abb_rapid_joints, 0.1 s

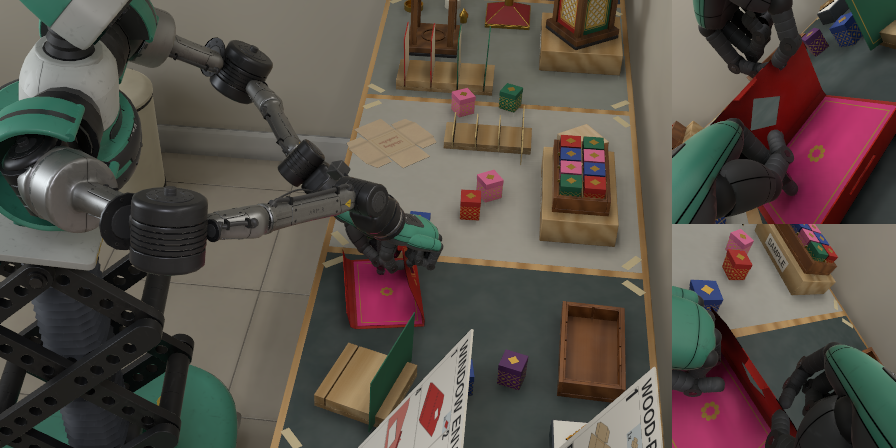R joints 119 47 -123 99 87 -37 26, 573 -148 86, -5 1 -100, 87 49 -4, 0, tips 20 37 107, 20 54 109, 6 45 62, -10 43 56, -22 42 51. L joints 61 26 -75 104 15 -60 57, 530 -60 14, 23 -12 -97, -88 41 -26, 0, tips 36 -82 88, 17 -48 125, 6 -44 74, -10 -40 66, -22 -38 60. Torso joints 217. Base. Camera 507 -1488 1262, -3 78 -63, 100 2 -2
T_ROB_R: MoveAbsJ [118.5,47.3,-122.9,99.2,87.3,-37.0,26.0], vmax, fine, tool0;
T_ROB_R: g_MoveTo 0.0;
T_ROB_R: Set_thumb [19.5,36.8,107.3];
T_ROB_R: Set_index [19.7,54.4,108.9];
T_ROB_R: Set_middle [6.4,45.2,62.2];
T_ROB_R: Set_ring [-9.9,43.3,55.8];
T_ROB_R: Set_little [-21.7,41.5,51.3];
T_ROB_L: MoveAbsJ [60.5,26.0,-74.9,103.7,15.1,-60.2,56.8], vmax, fine, tool0;
T_ROB_L: g_MoveTo 0.0;
T_ROB_L: Set_thumb [36.3,-82.1,88.0];
T_ROB_L: Set_index [17.1,-48.1,124.6];
T_ROB_L: Set_middle [6.1,-43.5,74.2];
T_ROB_L: Set_ring [-9.9,-40.1,66.5];
T_ROB_L: Set_little [-21.9,-38.3,60.2];
Set_torso [216.7];
Set_base [0.0,0.0,0.0];

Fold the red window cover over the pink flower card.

T_ROB_R: MoveAbsJ [117.5,46.2,-122.0,96.7,89.5,-37.3,23.5], vmax, fine, tool0;
T_ROB_R: Set_thumb [19.1,36.0,107.2];
T_ROB_R: Set_index [18.7,55.4,108.9];
T_ROB_R: Set_middle [6.4,44.4,62.8];
T_ROB_R: Set_ring [-10.0,43.5,55.6];
T_ROB_R: Set_little [-21.0,40.6,52.2];
T_ROB_L: MoveAbsJ [60.1,25.7,-75.5,102.4,15.2,-59.9,56.6], vmax, fine, tool0;
T_ROB_L: Set_thumb [35.0,-82.9,87.2];
T_ROB_L: Set_index [17.5,-45.5,123.8];
T_ROB_L: Set_middle [5.9,-43.6,74.4];
T_ROB_L: Set_ring [-9.9,-40.1,66.4];
T_ROB_L: Set_little [-22.1,-38.3,60.6];
Set_base [0.0,0.1,0.0];
